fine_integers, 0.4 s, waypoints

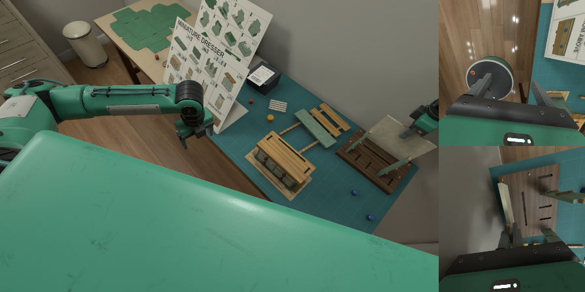R 683 -494 129, 0 0 -100, -86 51 0, 6. L 422 203 142, 0 0 -100, 77 -64 0, 90. Base. Camera 116 20 751, 44 15 -89, 32 -95 0
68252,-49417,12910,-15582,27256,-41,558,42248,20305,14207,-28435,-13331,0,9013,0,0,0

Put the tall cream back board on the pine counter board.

65692,-46900,26035,-15590,27261,-19,0,42251,20300,14207,-28435,-13331,1,9013,-1,-6,0
